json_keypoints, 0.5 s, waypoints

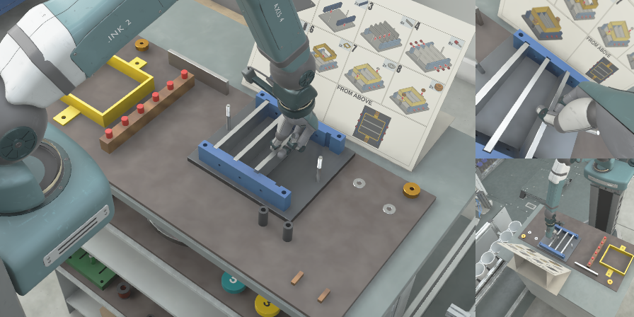R 527 -106 57, -46 8 -89, 87 -17 -46, 0, tips 44 52 116, 20 43 115, 6 40 64. Base. Camera -243 -622 1079, 52 42 -74, 63 -78 0
{"arm": {"points": [582.4, -115.1, 163.6, 518.8, -104.0, 62.0, 536.2, -107.4, 52.7], "thumb": [44.0, 51.6, 116.5], "index": [20.4, 43.5, 115.4], "middle": [5.6, 40.3, 63.6]}, "base": [0.0, 0.0, 0.000]}

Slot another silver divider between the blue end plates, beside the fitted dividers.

{"arm": {"points": [582.4, -114.3, 155.4, 518.9, -102.4, 53.8, 536.2, -105.8, 44.5], "thumb": [31.6, 53.8, 118.2], "index": [20.2, 40.8, 114.1], "middle": [5.6, 39.8, 64.0]}, "base": [0.2, -0.1, 0.000]}
